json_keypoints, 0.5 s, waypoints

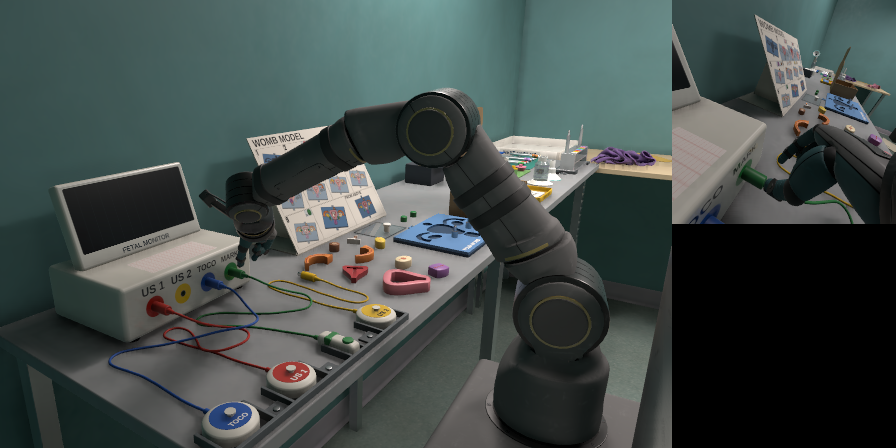R 607 -56 83, 50 -2 -86, -4 -100 0, 14, tips 13 22 104, 13 59 105, 5 37 57. Base. Camera -9 642 431, 50 -82 -29, -85 -52 0
{"arm": {"points": [547.0, -53.3, 186.7, 607.9, -38.7, 83.0, 606.5, -72.5, 83.0], "thumb": [13.1, 21.6, 104.0], "index": [13.4, 59.3, 105.4], "middle": [5.2, 36.7, 56.6]}, "base": [0.0, 0.0, 0.000]}

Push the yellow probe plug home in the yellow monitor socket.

{"arm": {"points": [462.4, -175.6, 182.5, 523.1, -162.0, 78.5, 521.1, -196.8, 78.6], "thumb": [13.2, 20.8, 104.0], "index": [12.9, 58.5, 105.4], "middle": [5.2, 36.6, 62.4]}, "base": [0.1, 0.0, 0.000]}
